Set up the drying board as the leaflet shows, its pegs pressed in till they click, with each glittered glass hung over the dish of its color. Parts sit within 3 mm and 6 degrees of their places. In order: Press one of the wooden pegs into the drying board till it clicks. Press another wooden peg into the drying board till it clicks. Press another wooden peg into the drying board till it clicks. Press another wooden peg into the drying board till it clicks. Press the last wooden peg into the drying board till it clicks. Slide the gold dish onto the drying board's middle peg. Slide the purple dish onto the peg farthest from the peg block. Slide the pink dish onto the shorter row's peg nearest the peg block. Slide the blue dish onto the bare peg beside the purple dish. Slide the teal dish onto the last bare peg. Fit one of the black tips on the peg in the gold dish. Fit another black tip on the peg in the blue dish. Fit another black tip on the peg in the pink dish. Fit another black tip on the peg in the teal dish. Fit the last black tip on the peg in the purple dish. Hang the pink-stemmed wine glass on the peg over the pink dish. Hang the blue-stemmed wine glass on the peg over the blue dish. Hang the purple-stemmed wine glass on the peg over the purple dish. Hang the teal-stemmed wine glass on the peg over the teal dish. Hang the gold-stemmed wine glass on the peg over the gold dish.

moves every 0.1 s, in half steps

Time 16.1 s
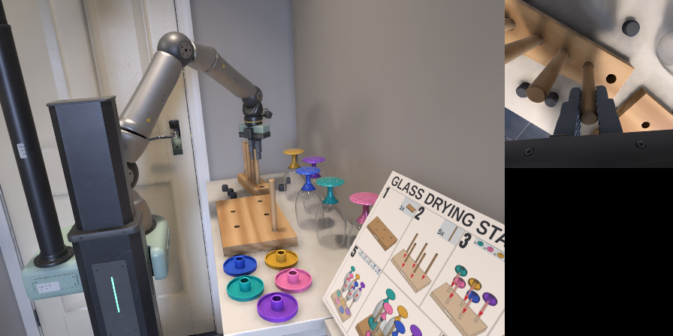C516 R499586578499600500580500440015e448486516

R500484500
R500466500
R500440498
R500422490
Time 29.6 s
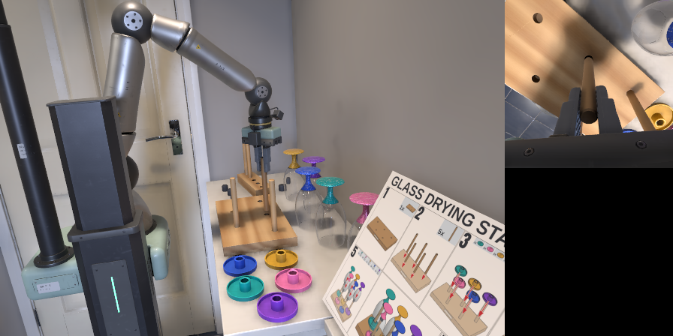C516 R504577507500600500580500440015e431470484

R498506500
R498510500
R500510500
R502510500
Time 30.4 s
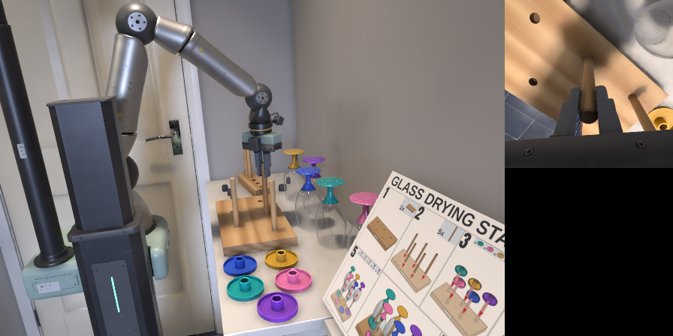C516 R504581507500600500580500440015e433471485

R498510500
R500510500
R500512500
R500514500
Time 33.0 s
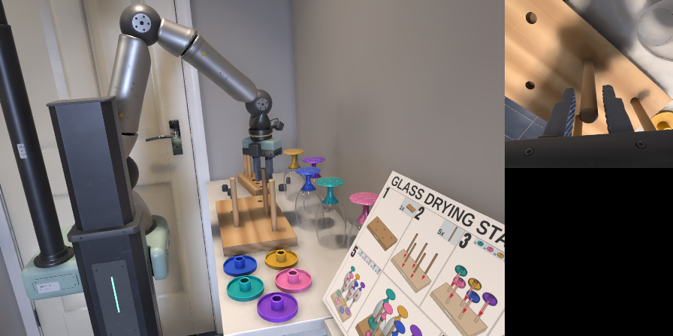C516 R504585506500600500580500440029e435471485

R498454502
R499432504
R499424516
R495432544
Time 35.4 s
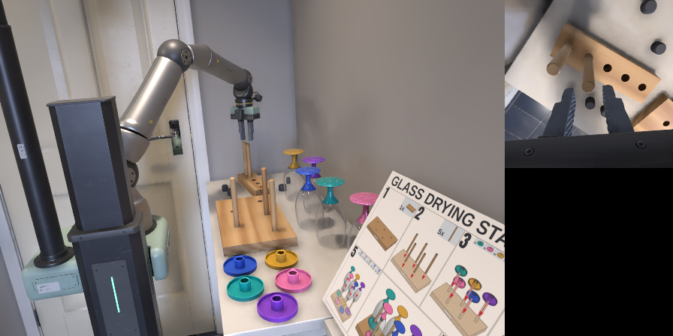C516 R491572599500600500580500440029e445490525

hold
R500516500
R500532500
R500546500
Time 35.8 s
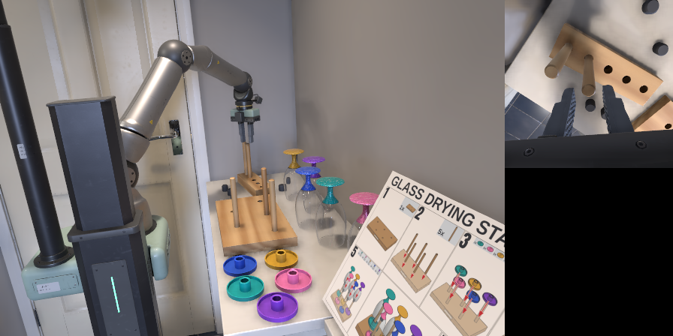C516 R491575599500600500580500440029e445491526

R500552500
R500548500
R500538500
R500520500
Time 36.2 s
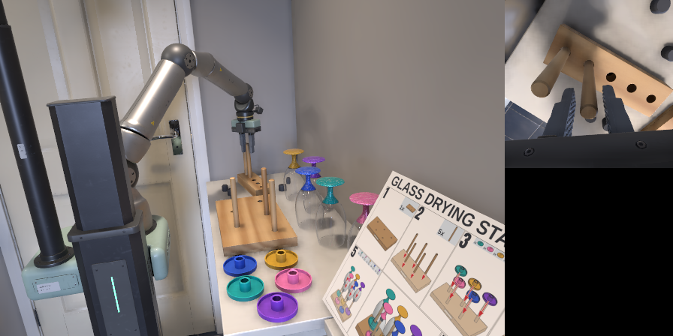C516 R491585599500600500580500440029e447493528

hold
hold
R500500500500500500471
hold
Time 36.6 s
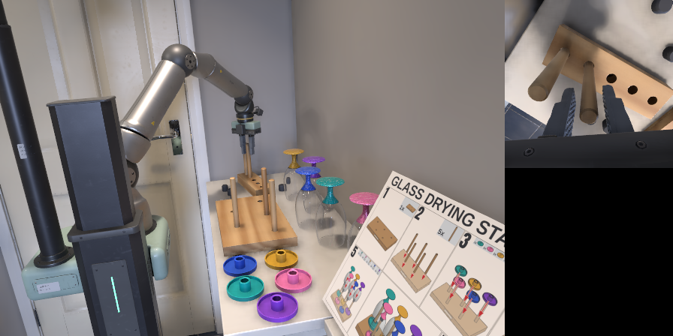C516 R491586599500600500580500440016e447494528

hold
hold
R502496500
R502484500
R500468500
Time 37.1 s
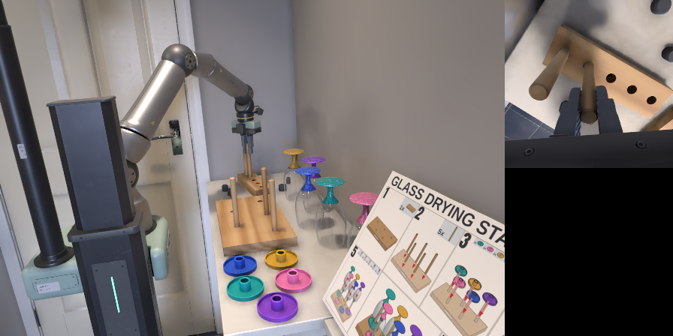C516 R491585599500600500580500440015e447493528

R498442498
R499422494
R496412477
R492416458
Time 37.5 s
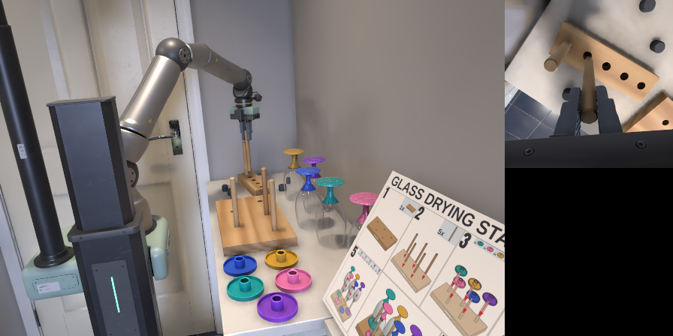C516 R491569597500600500580500440015e443488523

R488438433
R485466415
R483492404
R482508400
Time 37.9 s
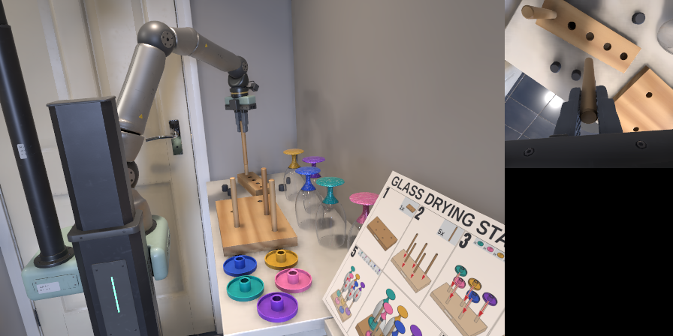C516 R488560582500600500580500440015e436478509

R484516400
R483518402
R481518402
R483516402
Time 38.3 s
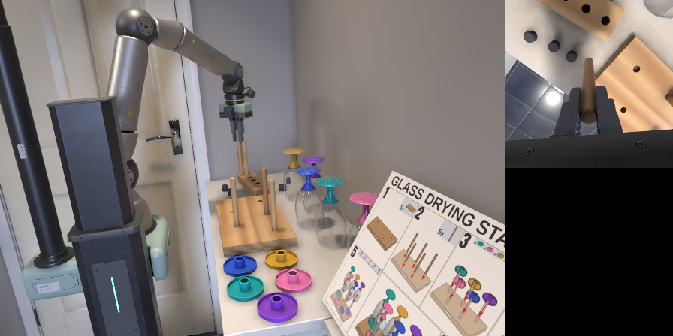C516 R484564560500600500580500440015e427471496

R483516402
R483518402
R481520402
R483522402
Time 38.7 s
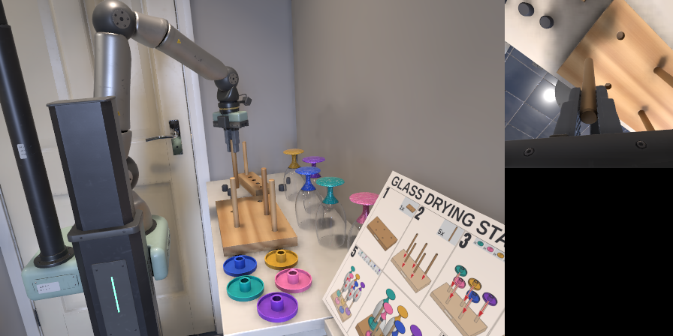C516 R480569535500600500580500440015e417468485

R484526410
R486530423
R490528448
R495526471
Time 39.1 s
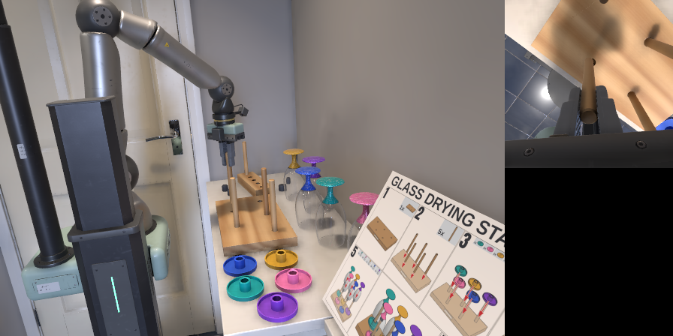C516 R477575519500600500580500440015e412467479

R498516488
hold
hold
hold
R500502500
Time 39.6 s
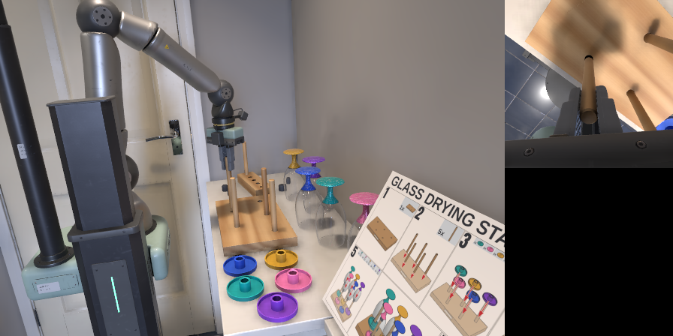C516 R477577517500600500580500440015e412467479

R500506500
R502510500
R500510500
R500510500
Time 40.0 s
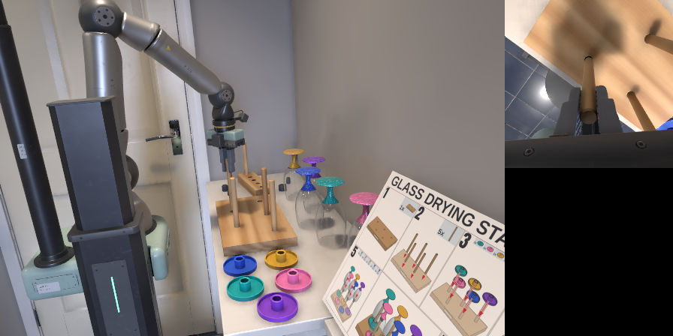C516 R477579517500600500580500440015e413467480

R500510500
R500510500
R500510500
R500510500
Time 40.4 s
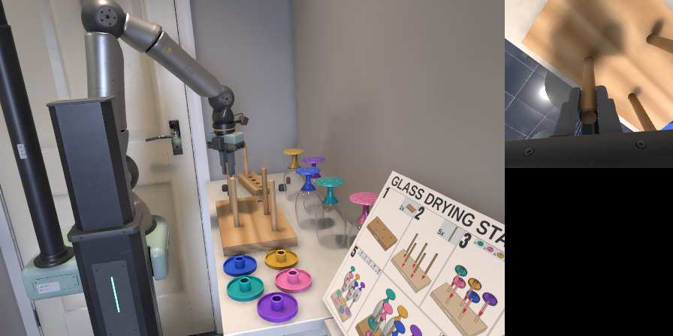C516 R477581517500600500580500440015e415467481

R500510500
R500512500
R500512500
R500514500
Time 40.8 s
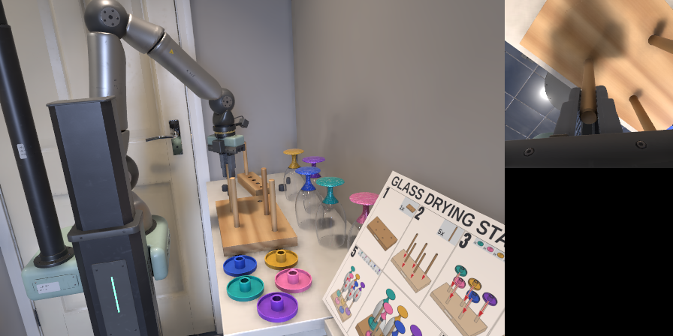C516 R477583517500600500580500440015e416467482

R500514500
R500512500
R500514500
R500518500
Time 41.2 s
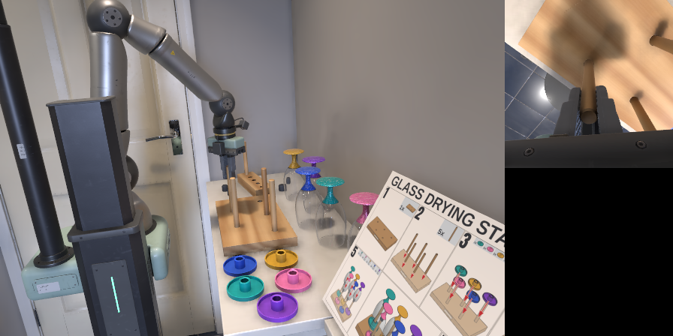C516 R477585517500600500580500440015e417467482

R500520500
hold
R500510500
R500504500
R500500500
R500498500
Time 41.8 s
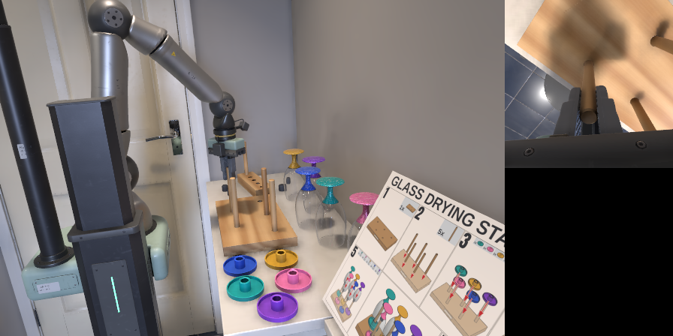C516 R477585517500600500580500440015e417468483

R500496500
hold
hold
R500500500
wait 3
R500500500500500500514
hold
hold
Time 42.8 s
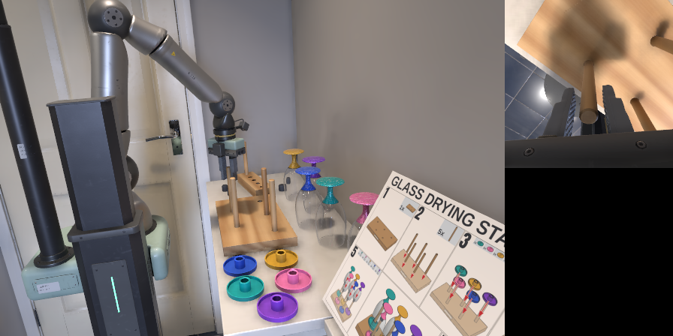C516 R477585517500600500580500440029e417468483

hold
R500494500
R500478500
R500456500
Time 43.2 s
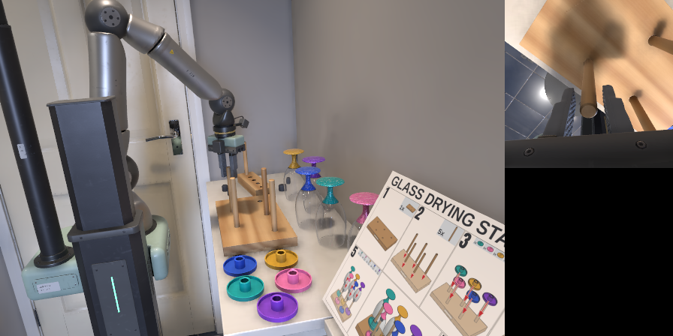C516 R477582517500600500580500440029e416467482

R500432502
R501422516
R505432543
R509452572
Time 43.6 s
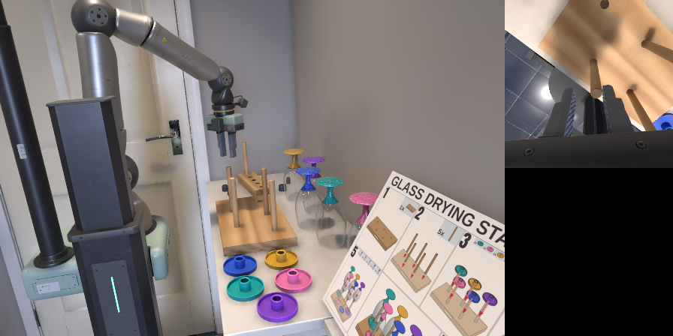C516 R478566524500600500580500440029e410467478

R511474593
R512492603
R511502607
R512506605
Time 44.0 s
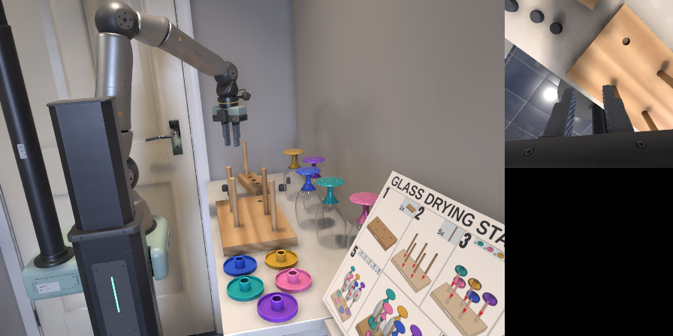C516 R480564547500600499580500440029e419468488

R514506605
R513506607
R512506605
R514506605
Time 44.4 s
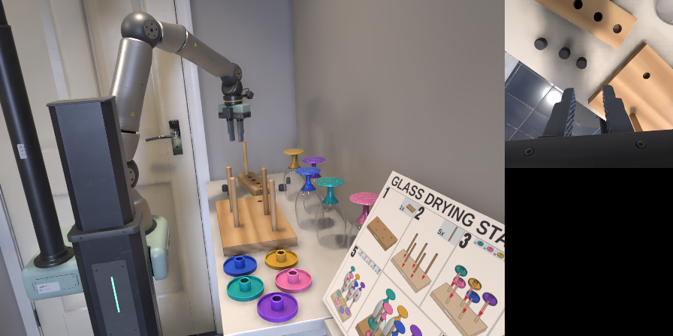C516 R483566570500600499580500440029e429473502

R514506605
R512508605e542542565
R512508605
R514508602
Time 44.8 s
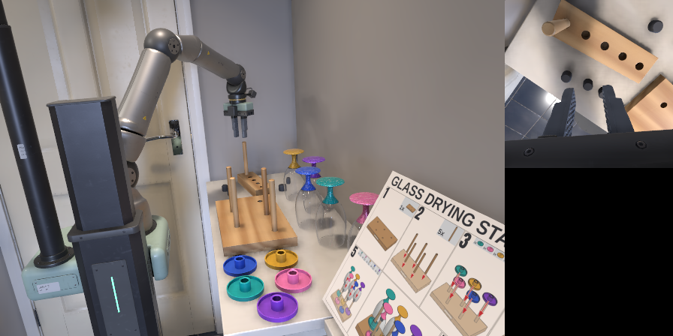C516 R486567594500600499580500440029e438483518

R511514597
R509518582
R507520556
R503518529
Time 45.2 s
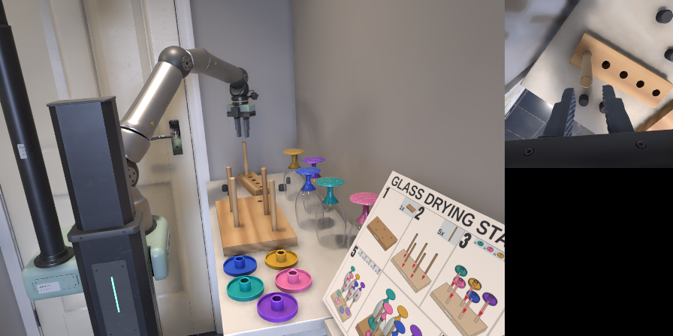C516 R487571609500600499580500440029e443495532

R502508511
hold
hold
R500518500
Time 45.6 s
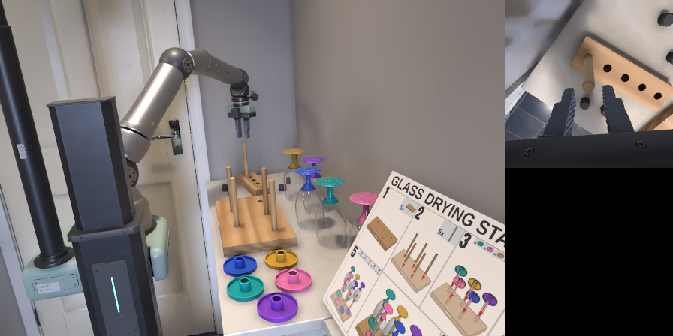C516 R488572610500600500580500440029e444496533

R500534500
R500546500
R500550500
R500548500
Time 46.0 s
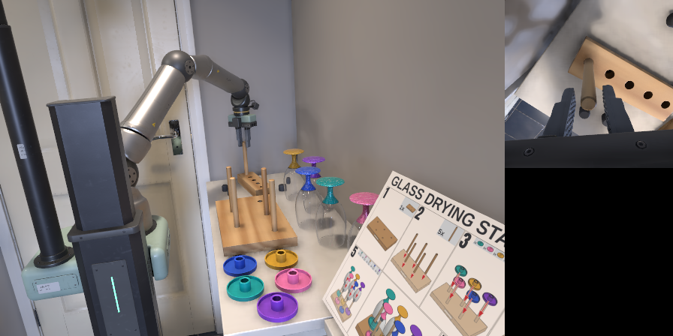C516 R488582610500600500580500440029e445498534

R500538500
R500522500
hold
hold
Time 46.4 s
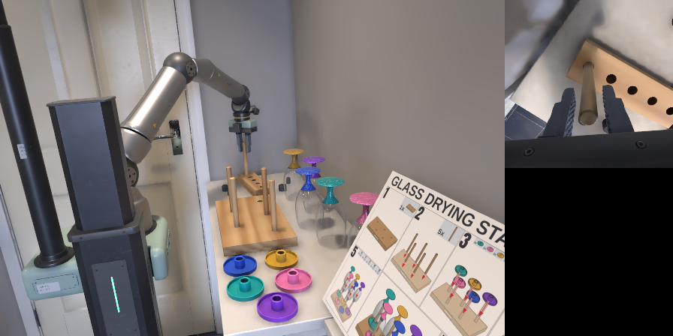C516 R488586610500600500580500440029e445499535

R500498500500500500471
hold
hold
hold
R500498500
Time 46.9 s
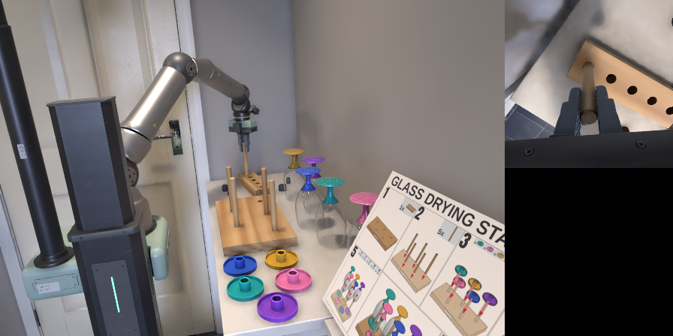C516 R488586610500600500580500440015e445499535

R500484500
R500466500
R500442498
R502424490
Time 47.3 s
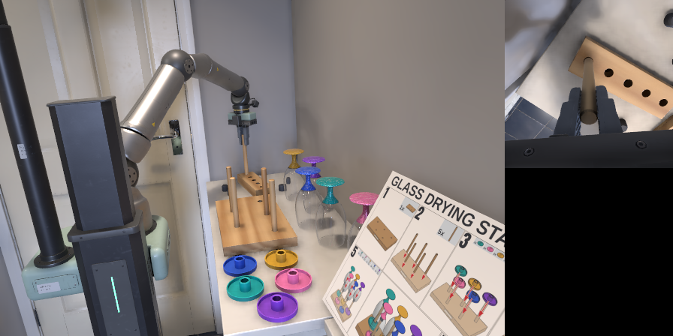C516 R488577610500600500580500440015e444497534

R505420468
R509430443
R513456421
R513480405
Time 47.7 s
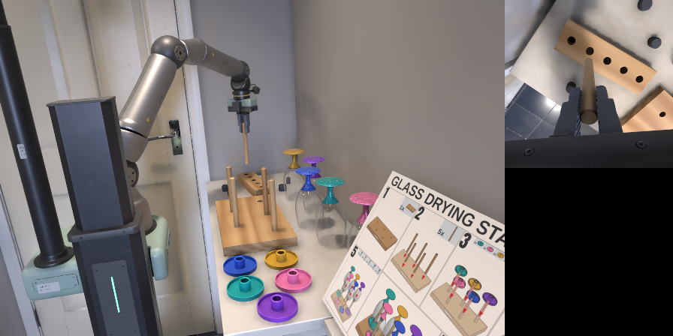C516 R490564596500600500580500440015e441488524

R516500399
R516510399
R516514399
R516514399
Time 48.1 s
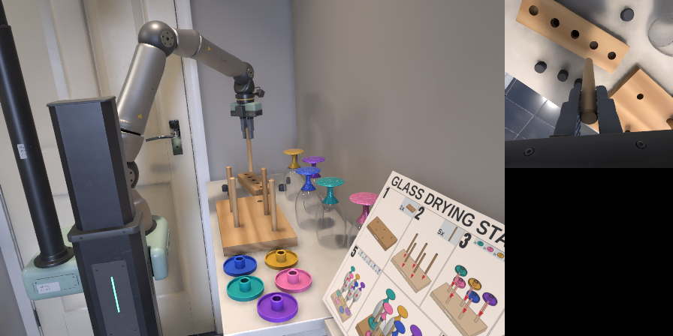C516 R494566573500600500580500440015e437479510

R514516399
R514516401
R516516401
R516518401
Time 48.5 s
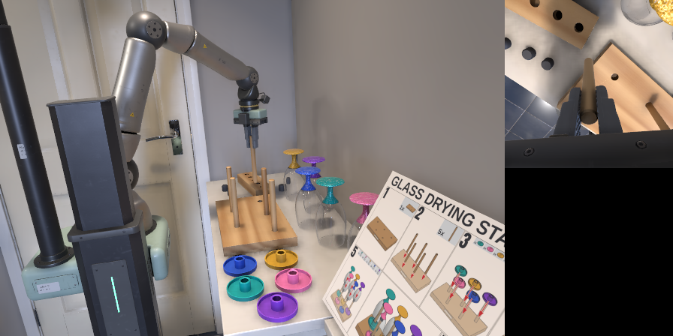C516 R497570551500600500580500440015e434474499

R515522407
R513526421
R509528447
R505524470
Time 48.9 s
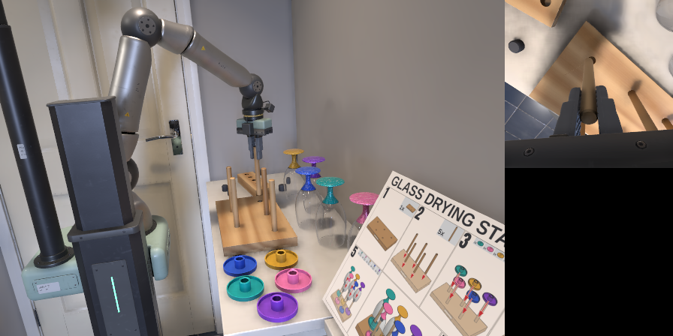C516 R499576536500600500580500440015e432472494

R502516488
hold
R500500500
hold
R500500500
R500504500
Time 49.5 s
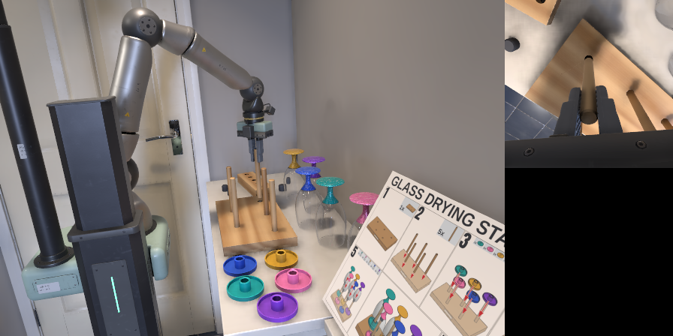C516 R499577535500600500580500440015e433472494

R500508500
R500510500
R500510500e509502495
R500510500
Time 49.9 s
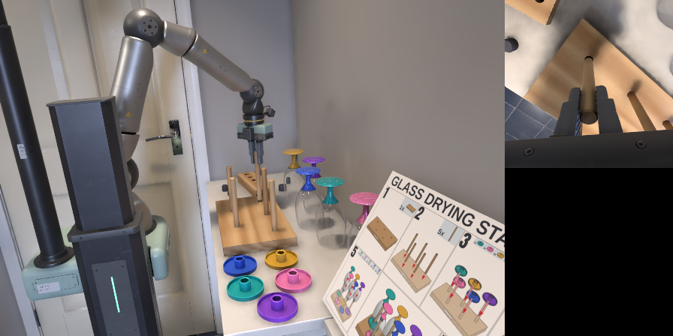C516 R499579535500600500580500440015e434473494

R502510500
R500510502
R500510500
R500510500
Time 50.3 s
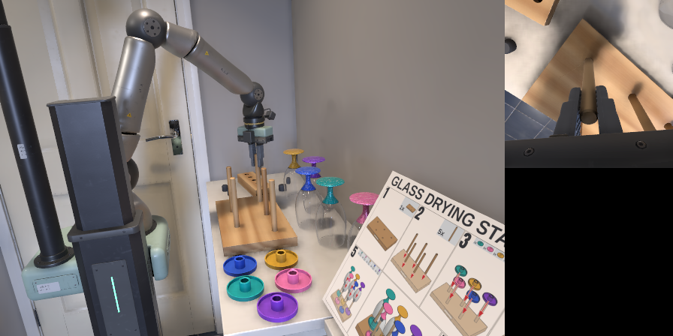C516 R499581535500600500580500440015e435473494

R500512500
R500512500
R500512500
R500512500
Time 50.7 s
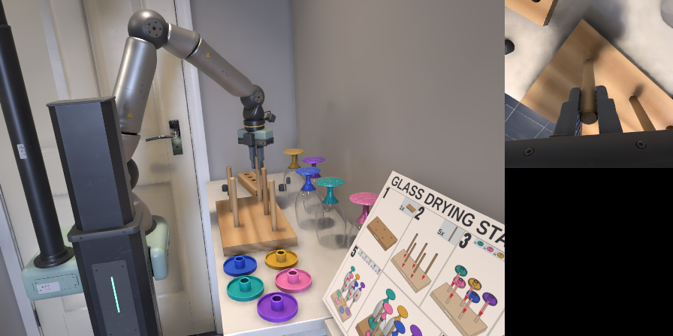C516 R500583535500600500580500440015e436474495

R500514500
R500514500
R500516500
R500520500
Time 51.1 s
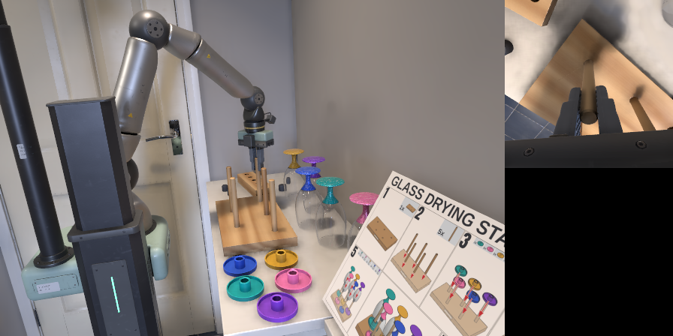C516 R500585535500600500580500440015e437474495

R500520500
R500512500
R500506500
R500502500
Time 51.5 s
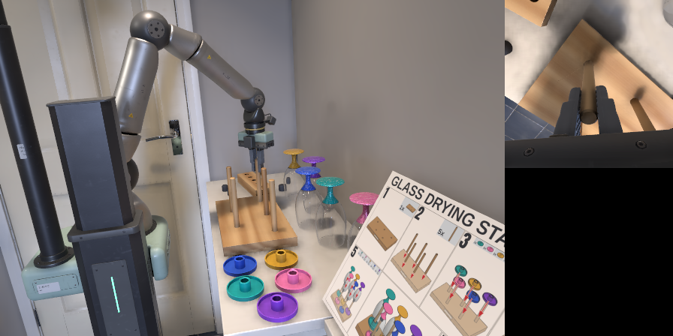C516 R500585535500600500580500440015e437474496

R498498500
R500496500
R500496500
hold
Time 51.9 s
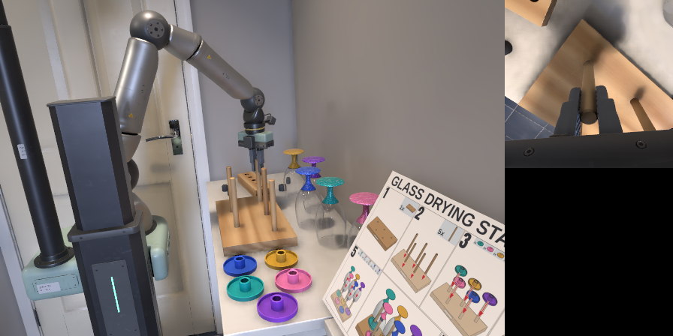C516 R499585535500600500580500440015e437474495

hold
R500500500
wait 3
R500500500500500500514
hold
hold
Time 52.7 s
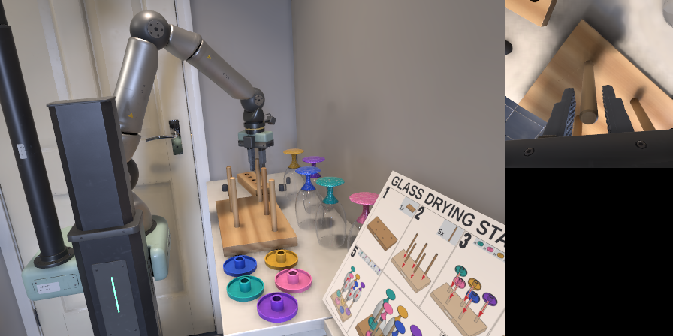C516 R500585535500600500580500440029e437474496

hold
R500494500
R500478500
R500458500
R498436498
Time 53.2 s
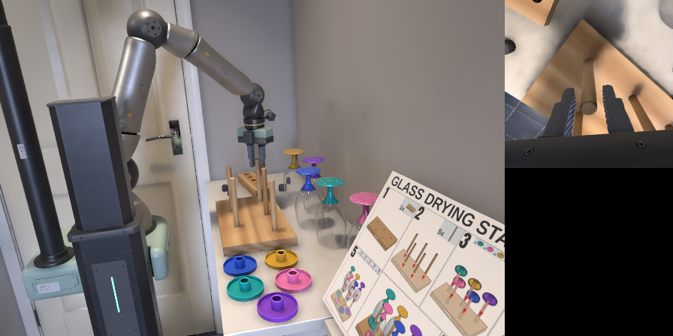C516 R500580535500600500580500440029e435473494

R502426486500502502513
R504434460495504503500
R508452435493506507500
R510474412491508509500
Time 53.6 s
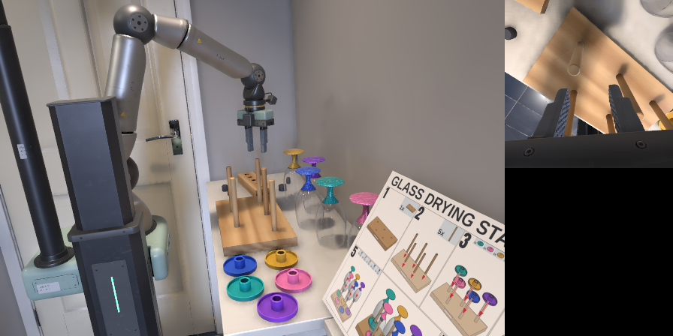C516 R500566527497600497579500438042e429471489

R514492401489508508500
R512504397486508510500
R510510396486508510500
R512512397488510510500
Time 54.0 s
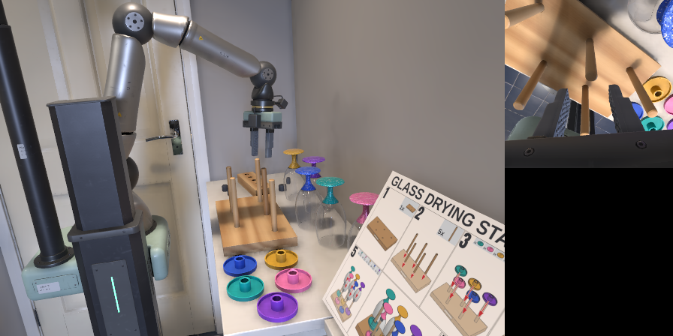C516 R503566504490599488574500433042e430470486

R512510397488510510500
R512512397488508512500
R512512397488508512500
R512510397488510510500
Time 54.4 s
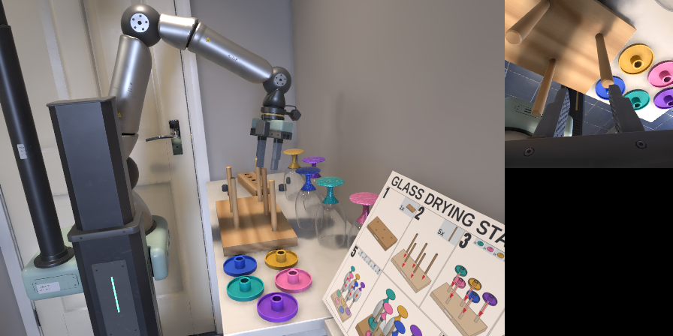C516 R506569481480596481570501428042e437472484

R512514399488510510500e537512484
R510522400490508511500
R511536407490508511500
R508556422492506509500
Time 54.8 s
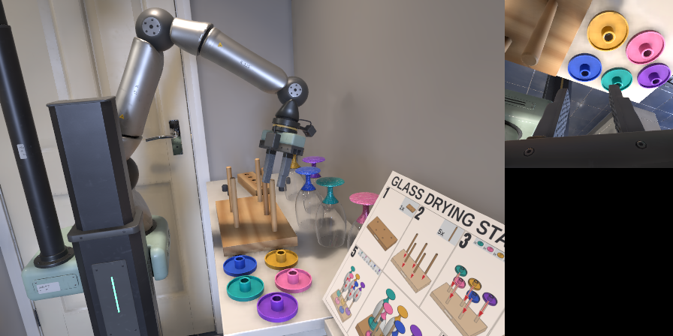C516 R508574459471593476564501423042e447476481

R508574438493504507500
R505590458495504503500
R503596478498502502500
R501592492
